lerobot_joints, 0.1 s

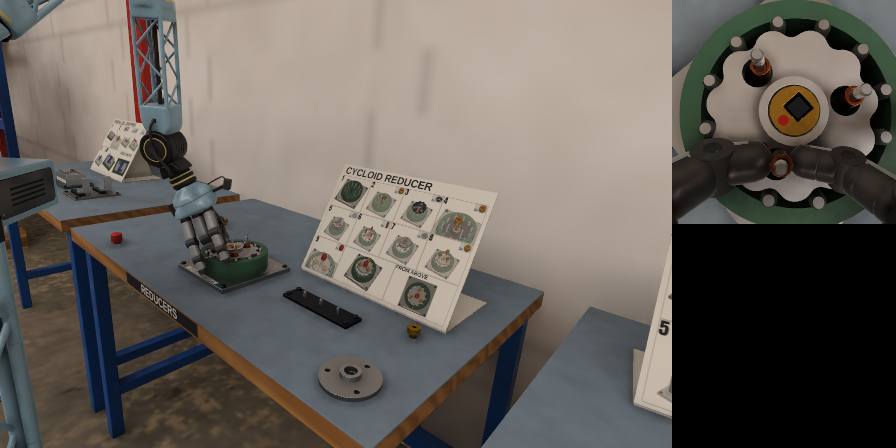R joints 36 41 5 135 69 -29 80, 426 -352 57, -2 -46 -89, -100 3 0, 10, tips 0 -20 157, 30 95 176, 0 14 160, -30 97 176. Torso joints 571. Camera -582 -553 432, 95 -8 -29, -7 -100 5
{"j1.pos": 35.8, "j2.pos": 41.1, "j3.pos": 5.0, "j4.pos": 135.3, "j5.pos": 68.7, "j6.pos": -28.8, "j7.pos": 79.6, "grip.pos": 6, "thumb_x.pos": 0.0, "thumb_y.pos": -19.6, "thumb_z.pos": 157.2, "index_x.pos": 30.3, "index_y.pos": 95.1, "index_z.pos": 175.9, "middle_x.pos": 0.0, "middle_y.pos": 13.5, "middle_z.pos": 159.7, "ring_x.pos": -30.3, "ring_y.pos": 97.2, "ring_z.pos": 175.7, "t1.pos": 571.0}

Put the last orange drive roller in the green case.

{"j1.pos": 35.7, "j2.pos": 40.9, "j3.pos": 4.8, "j4.pos": 135.2, "j5.pos": 69.2, "j6.pos": -28.5, "j7.pos": 79.0, "grip.pos": 8, "thumb_x.pos": 0.0, "thumb_y.pos": -20.6, "thumb_z.pos": 157.2, "index_x.pos": 30.3, "index_y.pos": 94.8, "index_z.pos": 176.1, "middle_x.pos": 0.0, "middle_y.pos": 14.2, "middle_z.pos": 159.6, "ring_x.pos": -30.3, "ring_y.pos": 97.3, "ring_z.pos": 175.9, "t1.pos": 570.8}
